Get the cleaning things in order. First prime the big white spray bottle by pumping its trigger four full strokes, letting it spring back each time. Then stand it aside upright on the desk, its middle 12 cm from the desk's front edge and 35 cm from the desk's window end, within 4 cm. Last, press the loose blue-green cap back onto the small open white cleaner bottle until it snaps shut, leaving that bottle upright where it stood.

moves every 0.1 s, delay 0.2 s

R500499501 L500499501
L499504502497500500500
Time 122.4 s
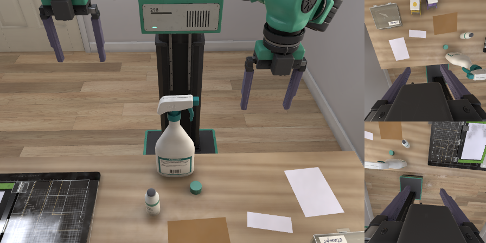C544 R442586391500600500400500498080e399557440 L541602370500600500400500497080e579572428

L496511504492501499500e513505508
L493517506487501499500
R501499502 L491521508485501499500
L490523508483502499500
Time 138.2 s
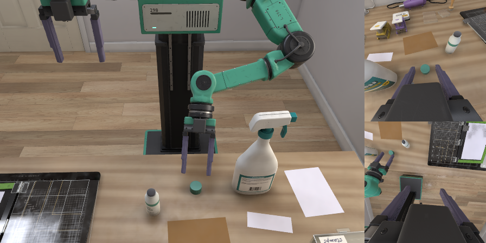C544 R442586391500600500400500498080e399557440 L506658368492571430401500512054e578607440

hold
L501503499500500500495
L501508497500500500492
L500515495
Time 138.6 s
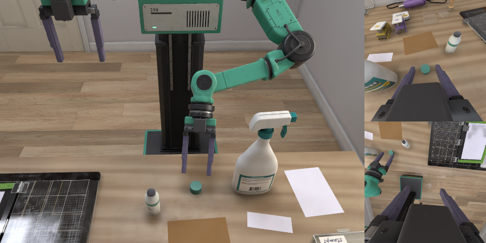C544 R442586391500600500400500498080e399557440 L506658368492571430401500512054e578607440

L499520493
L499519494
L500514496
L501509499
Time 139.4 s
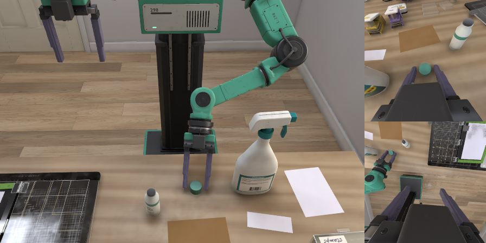C544 R442586391500600500400500498080e399557440 L506669364492571430401500512046e574611440

hold
L500499501500500500500
hold
L500498501
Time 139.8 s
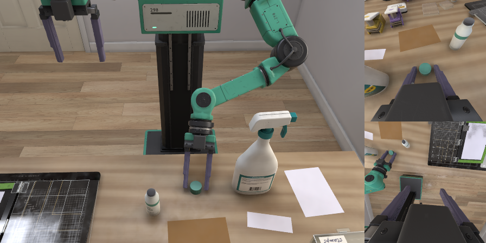C544 R442586391500600500400500498080e399557440 L506670364491571430401500512032e575611440

L500493500
L499487499
L494477497500501500500
L489469495500502500500e497488488
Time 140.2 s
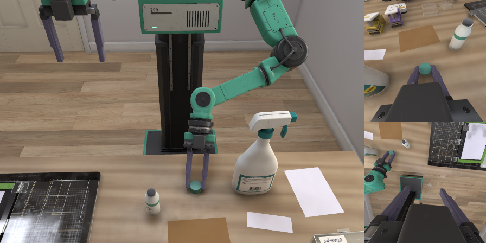C544 R442586391500600500400500498080e399557440 L506669364492571430401500512031e575611440

L482463491500504500500
L475461488500505500500
L471463485500506500500
L470468484500505500500
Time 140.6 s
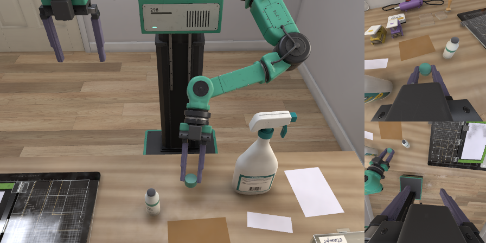C544 R442586391500600500400500498080e399557440 L501656361489571430401500515031e573606436

L468479483500504500500
L467489483e468492486
L472498486e471494490
L480504490
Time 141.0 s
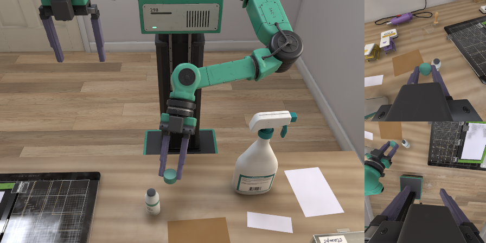C544 R442586391500600500400500498080e399557440 L488644354484571432403500522031e563602428

L490506494
L497505498
hold
hold
